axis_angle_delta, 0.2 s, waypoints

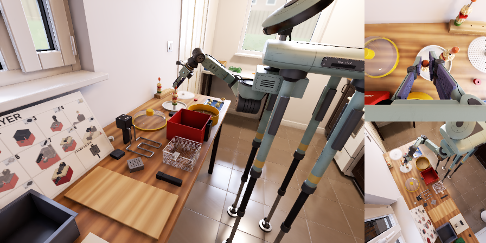R 695 -148 189, 56 -1 -83, -3 -100 -1, 17. Base. Camera 248 925 546, 29 -83 -48, -93 -37 7

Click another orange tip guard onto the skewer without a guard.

position: 0.1 0.0 -1.2; rotation: 0.07 -0.97 -0.22 0.1; gripper: 0.0
base: 0.0 0.0 0.0
